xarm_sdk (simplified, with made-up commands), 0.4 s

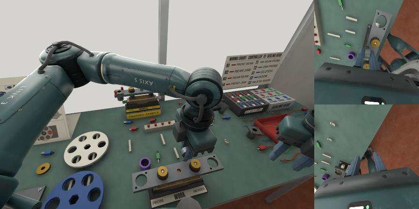R 362 -280 162, 1 0 -100, -38 -92 -1, 39. L 331 -20 162, 1 0 -100, -89 -45 -1, 16. Base. Camera 114 19 483, 78 17 -60, 22 -98 0
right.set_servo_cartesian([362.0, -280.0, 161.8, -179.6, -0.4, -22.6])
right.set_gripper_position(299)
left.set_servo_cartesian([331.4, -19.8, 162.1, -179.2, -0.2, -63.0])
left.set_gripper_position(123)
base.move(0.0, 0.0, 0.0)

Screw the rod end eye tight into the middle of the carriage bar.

right.set_servo_cartesian([361.9, -280.1, 161.9, -179.5, -0.5, -22.6])
left.set_servo_cartesian([329.6, -20.3, 162.3, -179.2, -0.2, -63.7])
left.set_gripper_position(2)
base.move(-0.2, -0.1, 0.0)
